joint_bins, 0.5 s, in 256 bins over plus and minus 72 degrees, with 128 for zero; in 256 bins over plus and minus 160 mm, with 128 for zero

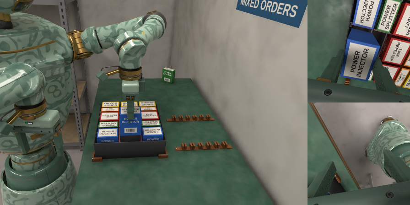R joints 97 25 -79 124 -133 124 105, 381 -60 127, 1 0 -100, -76 -64 0, 86. L joints -51 132 73 118 138 -102 -32, 450 203 174, 0 0 -100, -77 64 0, 49. Torso joints 230. Base. Camera 910 -203 558, -58 65 -49, 73 68 5

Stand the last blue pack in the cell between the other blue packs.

128 128 128 128 128 128 128 199 127 129 120 130 119 139 125 103 127 128 128 128
